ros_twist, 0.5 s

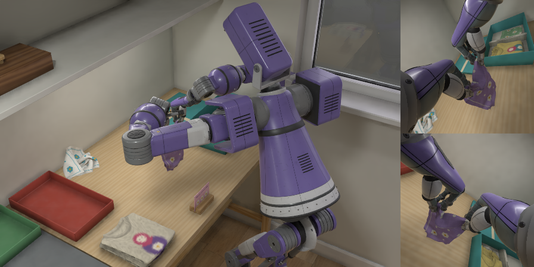R 447 181 199, 3 5 -100, 90 43 5, 0, tips 15 39 125, 21 52 126, 5 52 126, -12 47 122. L 418 259 185, 1 -6 -100, -93 37 -4, 0, tips 16 -38 125, 22 -52 126, 5 -51 125, -13 -47 122. Base. Camera -1077 965 1281, 72 -42 -55, -51 -86 0

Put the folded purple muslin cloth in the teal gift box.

right_twist: {linear: {x: 0.086, y: 0.030, z: -0.083}, angular: {x: 0.00, y: 0.00, z: 0.00}}
right_gripper: {position: 0.000}
right_thumb: {thumb_x: 0.000, thumb_y: 0.000, thumb_z: 0.000}
right_index: {index_x: 0.000, index_y: 0.000, index_z: 0.000}
right_middle: {middle_x: 0.000, middle_y: 0.000, middle_z: 0.000}
right_ring: {ring_x: 0.000, ring_y: 0.000, ring_z: 0.000}
left_twist: {linear: {x: 0.078, y: 0.026, z: -0.077}, angular: {x: 0.00, y: 0.00, z: 0.00}}
left_gripper: {position: 0.000}
left_thumb: {thumb_x: 0.000, thumb_y: 0.000, thumb_z: 0.000}
left_index: {index_x: 0.000, index_y: 0.000, index_z: 0.000}
left_middle: {middle_x: 0.000, middle_y: 0.000, middle_z: 0.000}
left_ring: {ring_x: 0.000, ring_y: 0.000, ring_z: 0.000}
cmd_vel: {linear: {x: 0.000, y: 0.000}, angular: {z: 0.000}}
